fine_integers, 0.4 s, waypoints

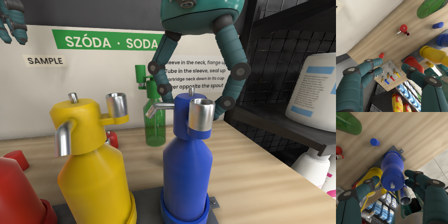R 369 -35 249, -1 1 -100, -48 -88 0, 54, tips 0 -36 145, 12 35 146, -12 35 146. L 517 335 360, -1 0 -100, -50 -87 0, 40, tips 0 29 145, 12 -28 146, -12 -28 146. Base. Camera 201 -1 300, 93 -1 -37, -1 -100 0
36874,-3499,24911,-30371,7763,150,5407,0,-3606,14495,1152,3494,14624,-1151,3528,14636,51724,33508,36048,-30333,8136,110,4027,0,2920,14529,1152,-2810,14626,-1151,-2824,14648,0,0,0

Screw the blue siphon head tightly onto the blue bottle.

36906,-3535,24065,-30364,7767,115,2608,0,236,13076,1151,397,13743,-1151,407,13759,51710,33510,36068,-30333,8136,106,4044,0,2896,14526,1151,-2745,14618,-1151,-2758,14639,10,-13,-1
